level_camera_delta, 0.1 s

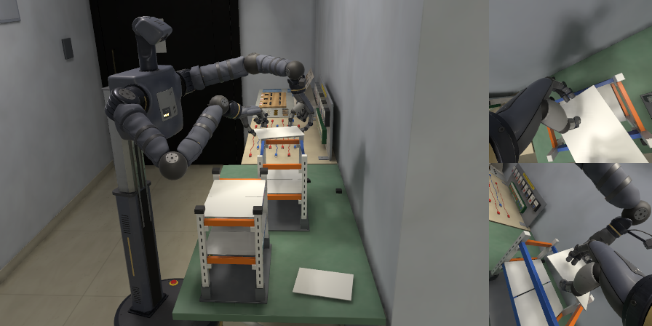R 38 509 1702, 43 89 18, 69 -45 57, 41, tips 16 19 124, 24 74 125, 6 74 125, -10 40 66, -21 39 60. L 190 507 1708, -46 88 -9, -88 -47 -10, 40, tips 15 -19 124, 24 -74 125, 6 -74 125, -10 -40 66, -21 -39 60. Base. Camera 903, -1 36 93, 100 4 0

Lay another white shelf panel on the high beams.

R510508497500510499485t496510498i500500500r500500499l500500500 L505509483499511500485t500500500i500506500m500505499r500500500l500500500 B500500500
